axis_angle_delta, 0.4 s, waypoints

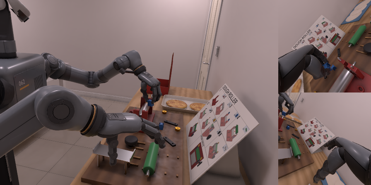R 532 -310 215, 33 16 -93, 85 38 37, 96, tips 17 -13 122, 29 106 123, 6 107 125, -18 107 121. L 607 149 167, 15 -2 -99, -83 54 -13, 16, tips 17 -27 124, 25 -59 125, 6 -61 124, -13 -42 57. Camera 522 -720 509, 3 94 -33, 100 -1 7

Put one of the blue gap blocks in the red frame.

right position: 0.0 0.0 0.0; thumb: 0.0 0.0 0.0; ring: 0.0 0.0 0.0
left position: -2.2 -1.8 2.6; rotation: 0.13 0.03 -0.99 31.5; gripper: 0.1; thumb: 0.2 -1.6 -0.4; index: -0.1 1.0 -0.3; middle: 0.0 0.7 -0.3; ring: 0.0 0.1 0.0
